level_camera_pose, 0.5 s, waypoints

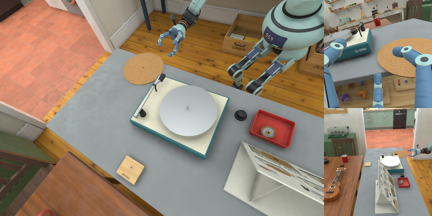R -53 549 647, -52 6 -85, -59 70 41, 85, tips 0 -71 147, 34 19 147, -36 21 147. Base. Camera 625, -13 87 47, 99 15 0
R487637412448506415441570541085t500500500i500500500m500500500 B500500500

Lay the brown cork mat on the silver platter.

R473650427447507415430552548063t500514500i489494498m512493498
